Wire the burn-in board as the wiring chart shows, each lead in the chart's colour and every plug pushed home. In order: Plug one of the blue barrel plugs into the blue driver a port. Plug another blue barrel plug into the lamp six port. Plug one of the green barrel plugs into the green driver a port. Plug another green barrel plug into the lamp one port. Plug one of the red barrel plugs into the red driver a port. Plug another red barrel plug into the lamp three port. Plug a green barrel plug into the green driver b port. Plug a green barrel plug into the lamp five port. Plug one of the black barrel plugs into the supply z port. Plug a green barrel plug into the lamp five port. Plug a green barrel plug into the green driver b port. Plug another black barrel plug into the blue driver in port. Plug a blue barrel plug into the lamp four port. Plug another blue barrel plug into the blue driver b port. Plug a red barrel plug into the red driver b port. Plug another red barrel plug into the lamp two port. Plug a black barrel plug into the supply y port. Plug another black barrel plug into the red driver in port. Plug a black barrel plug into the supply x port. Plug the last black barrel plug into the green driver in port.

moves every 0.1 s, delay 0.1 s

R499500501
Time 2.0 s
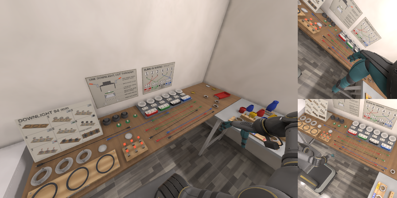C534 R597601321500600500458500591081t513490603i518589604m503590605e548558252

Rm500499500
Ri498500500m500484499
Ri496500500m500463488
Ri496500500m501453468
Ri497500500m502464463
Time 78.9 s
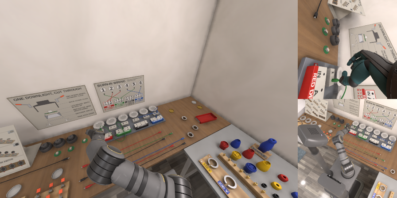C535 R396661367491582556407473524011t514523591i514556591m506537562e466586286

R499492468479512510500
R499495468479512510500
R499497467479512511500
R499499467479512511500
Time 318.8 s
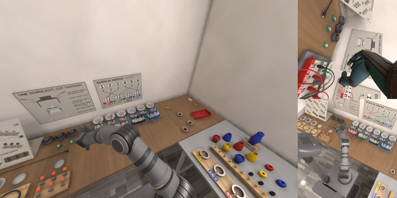C536 R393652366511561578403488523013t514521591i514557592m505536563e479587302

B506523500
B508532500
B510541499
B512549499
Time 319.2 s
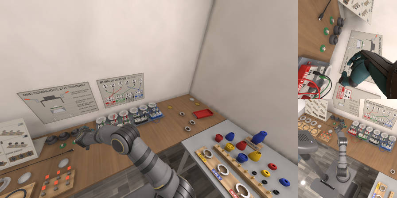C535 R389647370511561579403488522013t514521591i514557592m505536563e476582307

B513556500
B514561500
B516565499
B517569499
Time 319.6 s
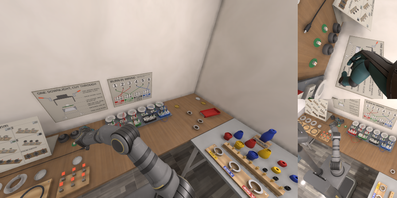C535 R387652371511561579403488523013t514521591i514557592m505536563e473587308

B517570499
B517570500
B517569500
B516566499
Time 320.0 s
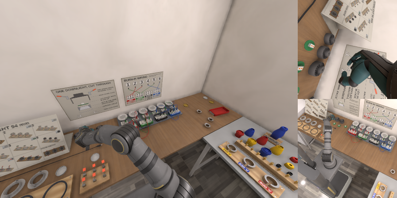C534 R390650372511561579403488523013t514521591i514557592m505536563e476584309

B515562499
B513556499
B512550500
B510542500
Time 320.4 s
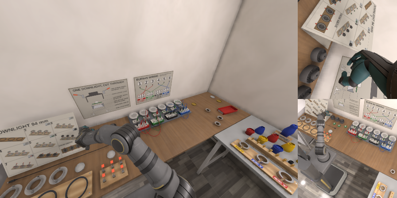C535 R392648373512561578404488524013t514521591i514557592m505536563e478582309

B508534500
B506524500
B504515500
hold
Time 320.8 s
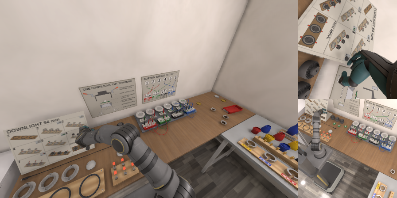C535 R392646366511561579403488522013t514521591i514557592m505536563e479581303

hold
hold
hold
hold
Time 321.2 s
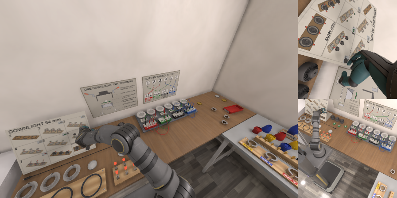C535 R393649369511561578403488523013t514521591i514557592m505536563e479584306

hold
hold
R513497493498504501500i500499500
R524494486497508501500t500504499i501496499m500500499
R534492480495512502500t500501500i500499500m500501500
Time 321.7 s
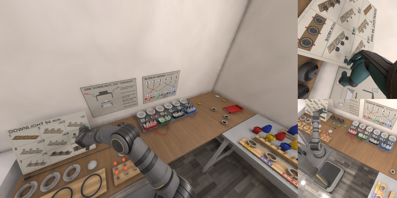C535 R393649369512561578404488524013t514522591i514557592m505536563e479583305

R538491478495513502500t500504498i500496498m500500499
R539491477495514502500t500499500i500501500m500500501
R537491477495513501500t500499500
R528493483496510501500
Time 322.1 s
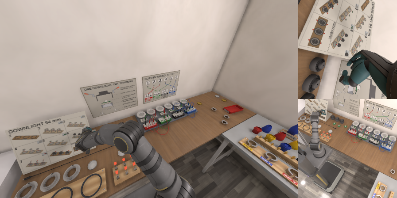C535 R404647362519565573408487536008t514525590i515554591m506536562e484575302

R517496490
hold
Rm500500499
hold
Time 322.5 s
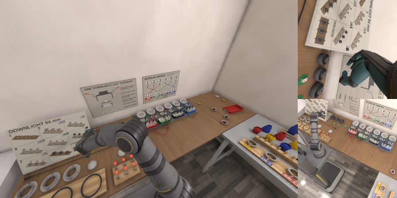C535 R411645358525568569411488544011t514523590i515556591m505536563e487571300

hold
hold
R503503501499501499500
R509512501497503497500e496502499
R518526502494506495500e493504496
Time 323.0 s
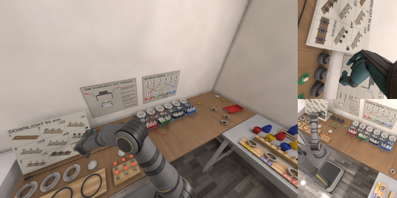C535 R411646358526568569411489545011t514523590i515556591m506536562e487571300

R529539502490510492500e488506493
R541549503487514490500e484508489
R550552503486519490500e481509485
R556550505486522492500e479510481
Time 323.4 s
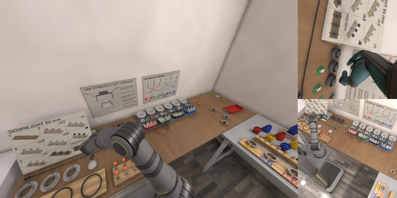C535 R421658358539572558416501554011t514523590i515556591m506536562e484572298

R557541506488525495500e479511478
R555530509491526498500e479511474
R548516512494526502500e481510472
R539503514498525506500e483509471
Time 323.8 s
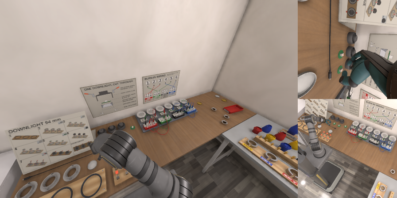C535 R439671359555575536433514573011t514523590i515556591m506536562e478575292

R529492516501523510500e486507471
R519484516504519512500e489506473
R511481515505515512500e491505476
R506482513505511510500e494504481
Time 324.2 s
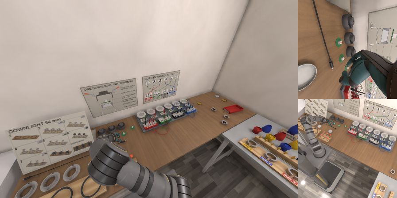C535 R447670363554581523451508587011t514523590i515556591m506536562e473578283

R503486509504507507500
hold
hold
hold
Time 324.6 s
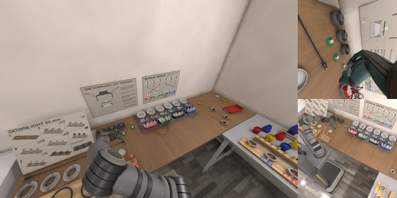C535 R448666366550584523458501591011t514523590i515556591m506536562e471579278

hold
R501508501
R501517502
R501528503
R501534504
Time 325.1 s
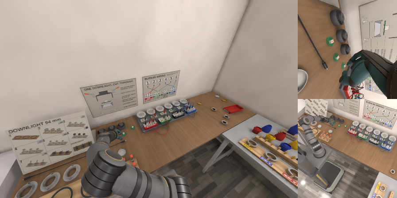C535 R448668366550584523458500591011t514523590i515556591m506536562e470580278

R500534503500500501500
R501531503
R501526502
R501520502
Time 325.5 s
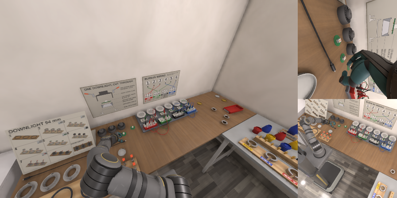C535 R448678367550584523458500591011t514523590i515556591m506536562e466587279

R501513502
hold
hold
hold
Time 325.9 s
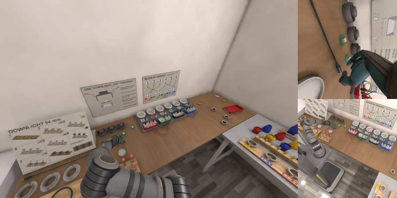C535 R448683367549584523458500591011t514523590i515556591m506536562e464591280

hold
R501507500
R501513500
R501516500
R501514500
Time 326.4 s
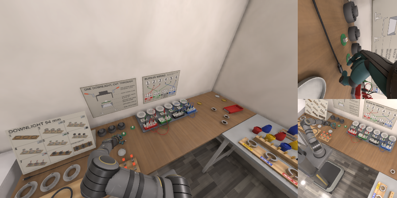C535 R448685367549584523458500591011t514523590i515556591m506536562e464593280

R500512500
R501510500
hold
R501504501
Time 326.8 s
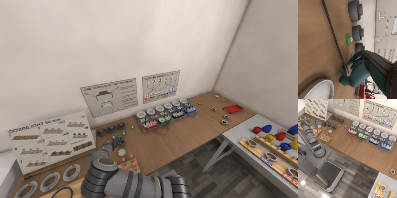C535 R448689367549584523458500591011t514523590i515556591m506536562e462596280

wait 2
Rt500500501
Ri500500501
Rt501502501i500498501
Rt501504501i500496501
hold
R501502500t501504500i501495500
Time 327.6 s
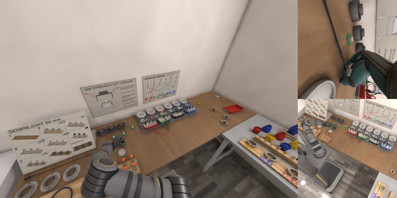C535 R448689367549584523458500591009t514524590i515555591m506536562e462596280

Ri501495500
hold
Rt500497500i500496501
Ri500496501
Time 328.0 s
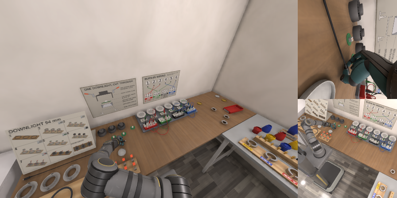C535 R448689367549584523458500591003t514528590i515550591m506536562e462596280

Rt500501499i500498499
R502502500500500499500t502510496i502492495m500500498
Rt502517492i503486491m500500497
Rt502517491i503486491
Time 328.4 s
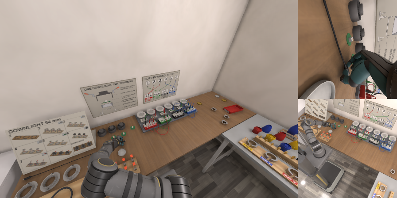C535 R448690367549584523458500591002t514527589i516548590m506536562e462597280

Ri503485491m500500497
R501497500
R501492500t503517491m500500497
R501484501
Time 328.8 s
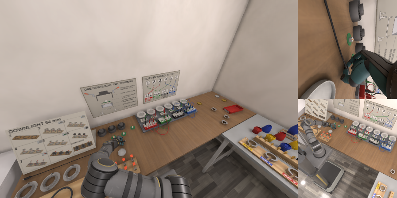C535 R448689367550584523458500591001t514528590i515548591m506536558e462597280

R501478501t502513493i502488492m500500497
R501473501t502508495i502491495
R501471500t501507496i501493496m500500498
R501477500m500501498
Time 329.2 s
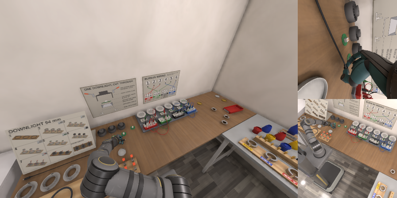C535 R448684367550584523458500591001t514528590i517548591m506537555e464592280

hold
hold
hold
hold
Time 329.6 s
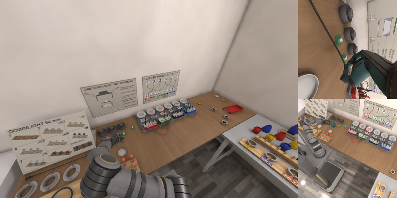C535 R448678367550584523458500591002t514528590i516548591m506537553e466588279

hold
R508490500
R516480500500500501500
R526467498502503504500
R533460497503506508500
